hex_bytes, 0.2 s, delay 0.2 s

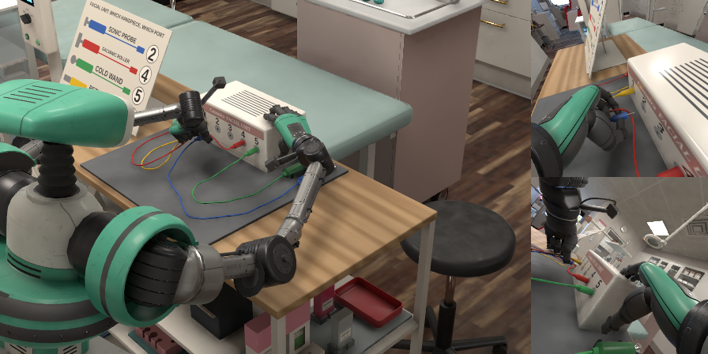R 3 940 1712, -28 66 70, -26 -75 61, 96, tips 15 -12 123, 21 106 124, 4 106 125, -13 107 122, -28 104 102. L -182 983 1790, 34 88 32, 68 0 -74, 2, tips 18 -34 107, 18 -56 109, 7 -45 63, -10 -43 56, -22 -42 51. Base. Camera 1037, -1 52 85, 100 2 0

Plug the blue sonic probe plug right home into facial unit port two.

80080080080080080013D8008008008008008008008008008008008008008008008697F88238317C57C0FFF800800800800800800800800800800800800800800800800800800
